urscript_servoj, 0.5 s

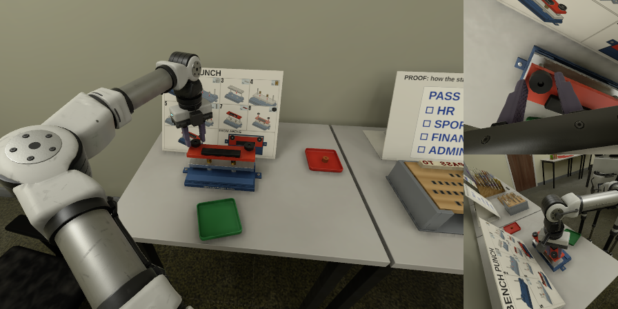R joints -59 110 92 81 70 91 -59, 792 165 114, 0 0 -100, 59 -81 0, 39. Torso joints 494. Base. Head 5 40. Camera 255 7 515, 76 6 -64, 8 -100 0
servoj([-1.0245, 1.9168, 1.5976, 1.4142, 1.2238, 1.5941, -1.0229])
rq_move(165)
set_torso([0.494])
set_base([0.000, 0.000, 0.0000])
set_head([0.0798, 0.6987])

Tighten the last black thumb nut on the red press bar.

servoj([-1.0253, 1.9296, 1.6124, 1.4190, 1.2135, 1.5789, -2.2243])
set_torso([0.495])
set_base([0.000, 0.000, 0.0001])
set_head([0.0786, 0.6990])
